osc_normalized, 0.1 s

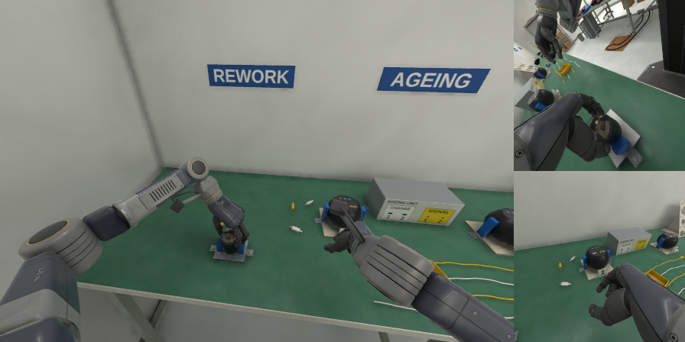R 472 -124 940, 34 41 -85, 77 -64 0, 14, tips 15 26 125, 15 67 125, 6 43 75, -10 40 67, -22 39 60. L 512 162 851, -1 0 -100, 30 95 0, 51, tips 10 -12 124, 25 -77 125, 7 -79 125, -9 -40 60, -21 -40 54. Base. Camera 121 14 1373, 82 13 -56, 16 -99 0

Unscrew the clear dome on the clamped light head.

[0.002, -0.001, -0.001, 0.000, 0.000, 0.000, 0.70, 0.000, 0.000, 0.000, 0.000, 0.000, 0.000, 0.000, 0.000, 0.000, 0.000, 0.000, 0.000, 0.000, 0.000, 0.000, 0.004, 0.001, 0.001, 0.003, -0.005, 0.310, 0.23, 0.000, 0.000, 0.000, 0.000, 0.000, 0.000, 0.000, 0.000, 0.000, 0.000, 0.000, 0.000, -0.001, -0.004, -0.007, 0.000, 0.000, 0.000]
